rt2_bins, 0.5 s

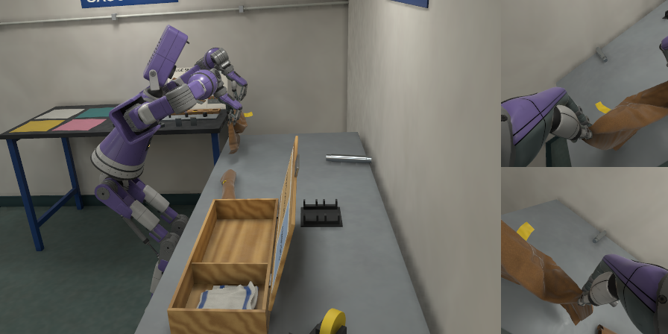R 462 -56 1054, -15 0 -99, 99 0 -15, 0, tips 14 43 125, 16 54 126, 7 45 63, -10 43 56. L 462 164 1109, -14 1 -99, -99 0 14, 0, tips 15 -42 126, 22 -53 126, 4 -49 126, -12 -47 122. Base. Camera 795 -2041 1628, -12 92 -37, 99 11 -6

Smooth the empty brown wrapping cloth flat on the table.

0 114 127 89 129 137 128 255 128 128 128 128 128 128 128 128 128 128 128 128 117 128 103 128 130 128 254 128 128 128 128 128 128 128 128 128 128 128 128 128 128 128
